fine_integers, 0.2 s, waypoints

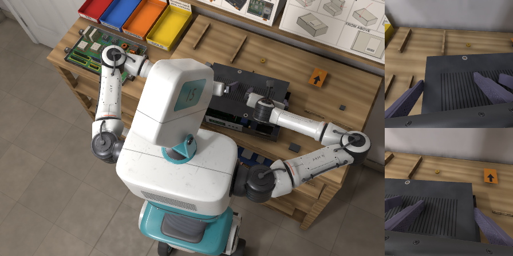R 491 -195 107, 67 3 -74, -10 -99 -13, 128. L 518 7 106, 66 -14 -74, -7 -99 13, 128. Base. Camera -311 -257 1448, 40 21 -89, 28 -95 -10
49142,-19468,10654,-28445,2180,-10971,12800,51764,682,10556,27948,-234,10691,12800,0,0,0

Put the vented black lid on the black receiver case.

46770,-20345,10349,-28202,1900,-10933,12800,48864,-1645,10157,27852,-340,10617,12787,12,8,1
